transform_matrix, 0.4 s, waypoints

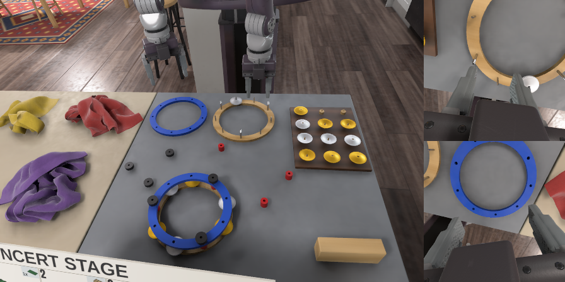R 314 -227 150, 0 1 -100, 43 -90 -1, 94. L 298 50 74, 0 0 -100, 1 -100 0, 49. Base. Camera 1015 57 592, -68 -17 -71, -14 98 -10
right matrix: 0.901 0.434 -0.003 0.314 0.434 -0.901 0.007 -0.227 0.001 -0.008 -1.000 0.150; gripper: 0.094
left matrix: 1.000 0.010 0.000 0.298 0.010 -1.000 -0.004 0.050 0.000 0.004 -1.000 0.074; gripper: 0.049
base: 0.000 0.000 0.000

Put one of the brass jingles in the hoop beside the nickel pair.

right matrix: 0.901 0.434 -0.003 0.314 0.434 -0.901 0.006 -0.227 0.000 -0.007 -1.000 0.150
left matrix: 1.000 0.011 0.004 0.356 0.011 -1.000 0.004 0.187 0.004 -0.004 -1.000 0.072
